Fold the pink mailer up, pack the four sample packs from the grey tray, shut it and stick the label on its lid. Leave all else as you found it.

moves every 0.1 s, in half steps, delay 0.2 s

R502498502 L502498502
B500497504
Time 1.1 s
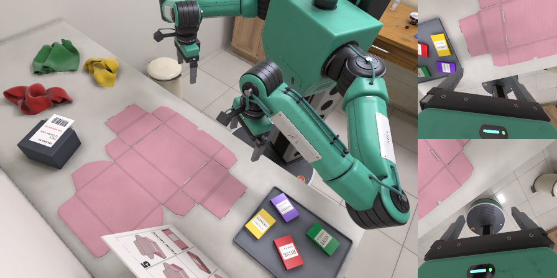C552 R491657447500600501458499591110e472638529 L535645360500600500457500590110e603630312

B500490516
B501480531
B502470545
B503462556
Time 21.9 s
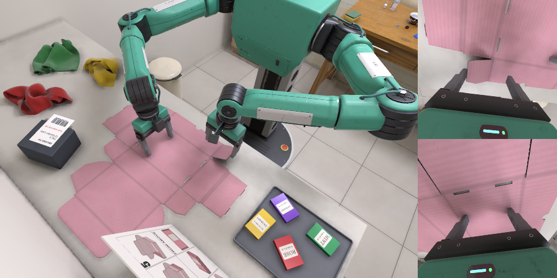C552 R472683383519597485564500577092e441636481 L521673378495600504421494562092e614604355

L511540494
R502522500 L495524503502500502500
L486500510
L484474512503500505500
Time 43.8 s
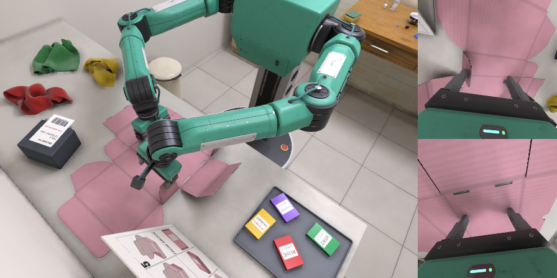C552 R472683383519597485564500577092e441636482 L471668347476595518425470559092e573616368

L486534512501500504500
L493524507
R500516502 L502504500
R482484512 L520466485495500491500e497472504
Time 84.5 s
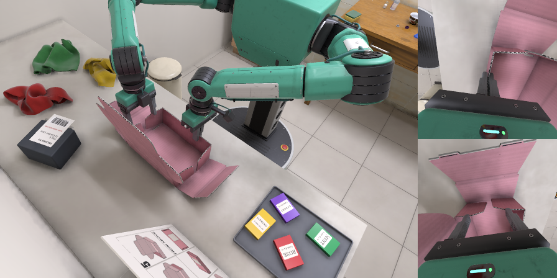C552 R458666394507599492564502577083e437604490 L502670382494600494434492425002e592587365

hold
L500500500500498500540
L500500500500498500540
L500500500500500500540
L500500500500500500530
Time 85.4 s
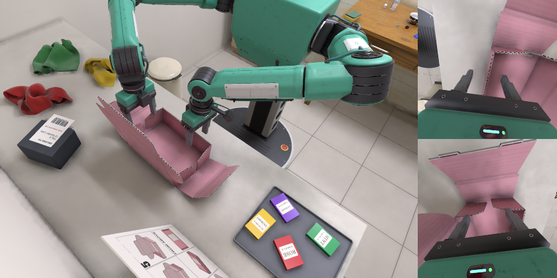C552 R458666394507599492564502577083e437604490 L502670382494600494435491425067e592587365

L508422487498514502500
L516416472500530502500
L530432446502550502500
L542464421501572504500e573520474
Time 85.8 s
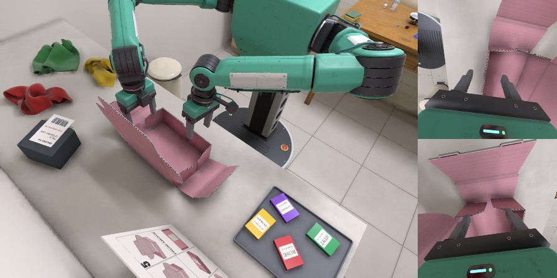C552 R458666394507599492564502577083e437604490 L504655379492599493428490432067e598582365

L553486405499584504500e577534473
L553490401499586504500e573544474
L551492400499586506500e562544479
L549498400499584506500e547538485
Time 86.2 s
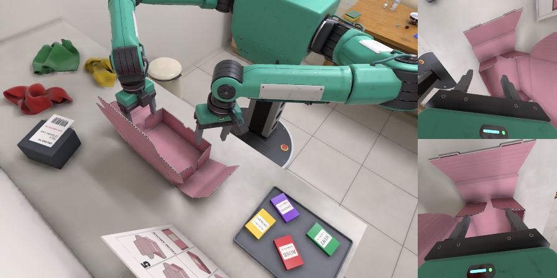C552 R458666394507599492564502577083e437604490 L515649360487599500402487485067e615589359

L545506400499580504500
L540518397499574504500
L530522405499562504500
L526520423498550502500
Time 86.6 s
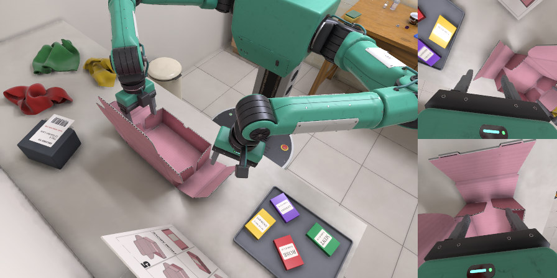C552 R458666394507599492564502577083e437604490 L525650337485599508411483543067e623598356

L515514452498534502500
L505506481
L498500498
hold
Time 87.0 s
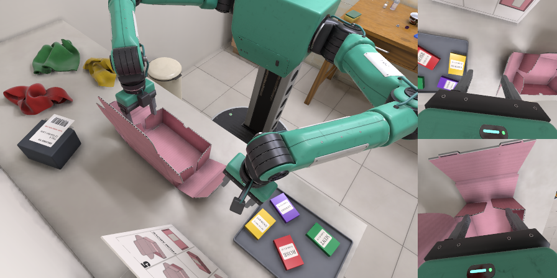C552 R458666394507599492564502577083e437604490 L529654325486598512426482564067e622602355

hold
hold
hold
L496500501
hold
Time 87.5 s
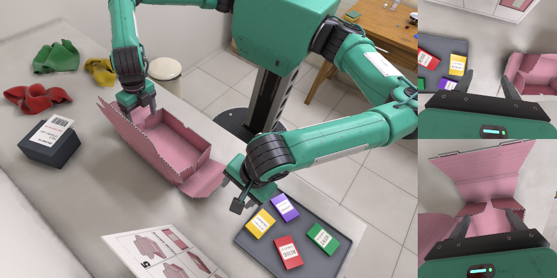C552 R458666394507599492564502577083e437604490 L529654325486598511425482564067e622602355

L496498501
L498498502
hold
R500522502503498496497 L500504500500500500497
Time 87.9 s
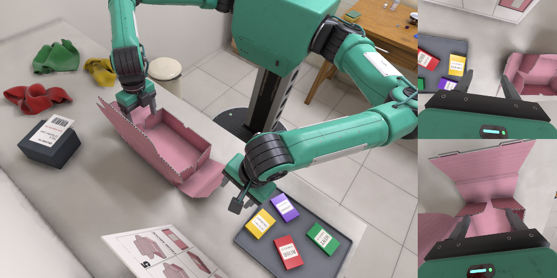C552 R458666394507599492564502577083e437604490 L528653325486598511425482564067e621602355

L498536502505502505500
R500520502504500499497 L491572507510502512497
R500520502 L472566522524500528500e513556492
R500520502502500498497 L451536543540500546497e519566493
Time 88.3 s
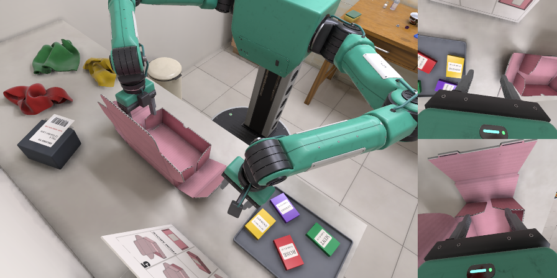C552 R458666394507599492564502577077e437604490 L527661326483597515427477564061e623607354

L438526553550500558500e519586495
R500518502503500496497 L435532557552500560497
L445530546541498549500
R498516502502500498497 L456520538528498532497
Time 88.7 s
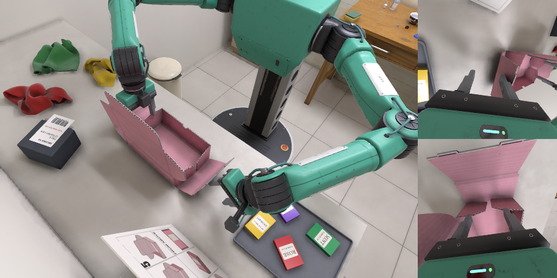C552 R458667394507599492564502577071e437604490 L515670336449573545445432548055e627624353

L461506535513500518500
R498516502502498498497 L465498531505500507497
L472488524
R498514502502500498497 L481482519500500498497
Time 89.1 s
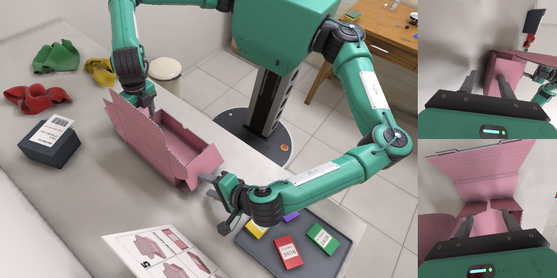C552 R458667394508599492563501577064e437604490 L508671343437557554458418538049e626633354

L484476516
R498514502502500500497 L481474517498502498497
L477474521497502495500e482476499
R496512501500500500497 L477478521495500493497
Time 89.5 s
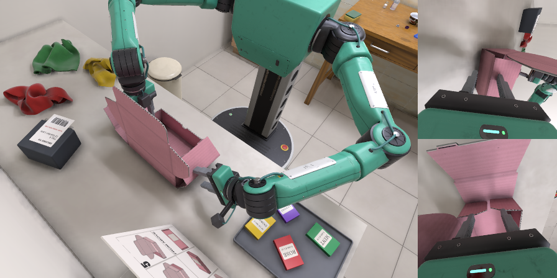C552 R458667394508599493564501577059e437604489 L504666346438557554457418538043e624631354

L477482521493500493500
R498512502 L479488521491500491497
L479492521488500486500
L479496519484500484497
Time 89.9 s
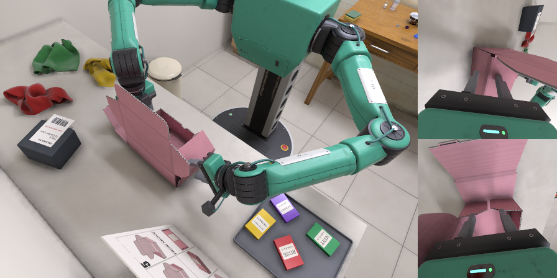C552 R458667394508599493564501577056e437604490 L499663350442563551453422542037e619626353

L484502514479498481500
L493508509475494478497
L497508506471494478500
L497508504469496477497e469448507
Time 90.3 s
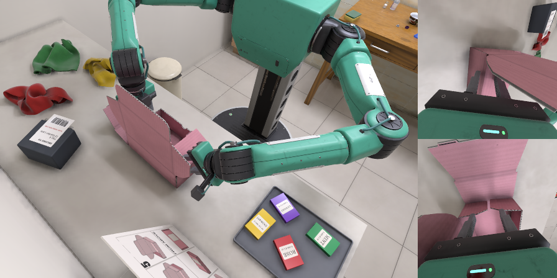C552 R458667394508599493564501577056e437604490 L496663353451578539441437551031e614617354

L498508502469494477500e466448509
L498508502467494479497e468452511
L500510500466496481500e466456513
L500512500466496481497e459456516
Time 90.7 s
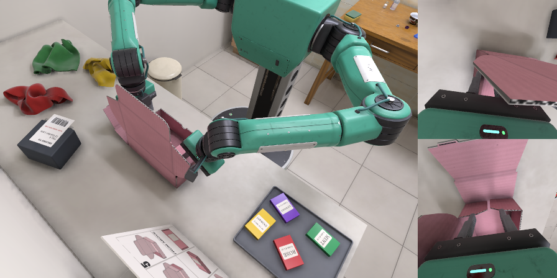C552 R458667394508599492564501577056e437604490 L496664353463591517431461561026e608606356

L502514500466496483500
L502518500466498485497
L502520500467498489500
L502526500468498495497
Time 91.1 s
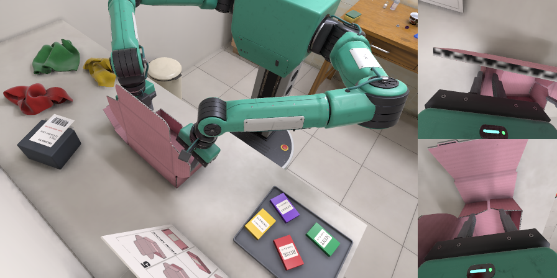C552 R458667394508599492564501577056e437605490 L496666353474596491426486565020e601596359

L504528499473498502500
L504528499477500505497
L507532495481500507500
L507536497487500508497
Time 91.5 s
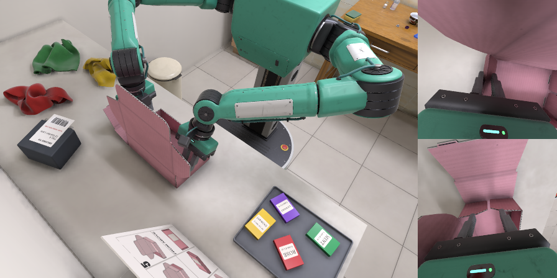C552 R458667394508599492564501577056e437605489 L495669353473592470425499566017e599592361

L507536497489500506500
L505532497492500503497
L505526497494498499500
L507522495498498498497
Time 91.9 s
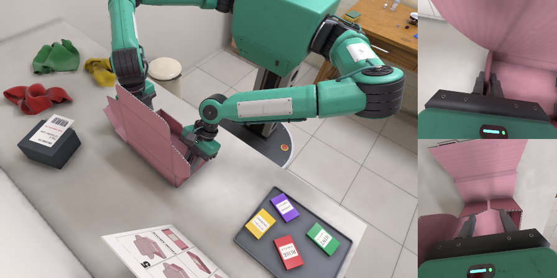C552 R458667394508599492564501577056e437605489 L496674353467586462425500566014e600593360

hold
hold
hold
hold
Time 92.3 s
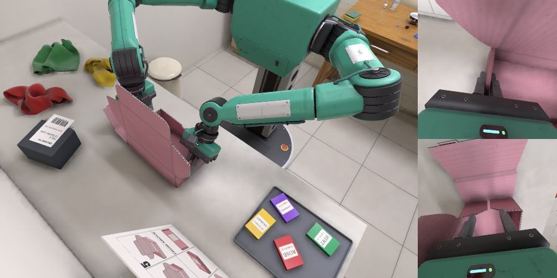C552 R458667394508599492564501577056e437605490 L496677353467586462425501566012e600594360

R500512502502500500496 L504504499498500498497
hold
R500512502502498500497 L502506498
L505508497499498496500
